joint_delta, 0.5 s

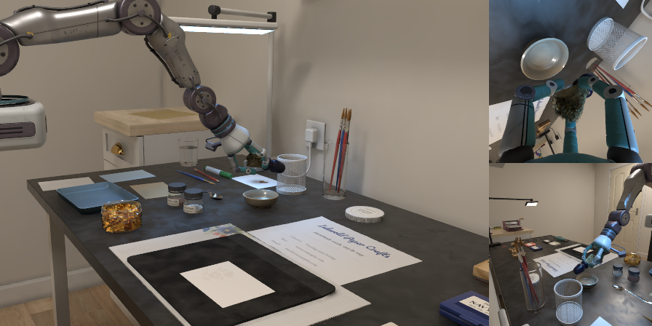R joints 10 69 83 -13 -2, 628 -98 102, 65 -11 -75, 74 -9 66, 23, tips 0 -17 120, 16 9 121, -17 10 122. Torso joints 675. Camera -82 -1136 397, 53 82 -22, 84 -54 1

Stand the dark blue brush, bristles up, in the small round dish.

R501495474550186485t500500501i493496497m507496497
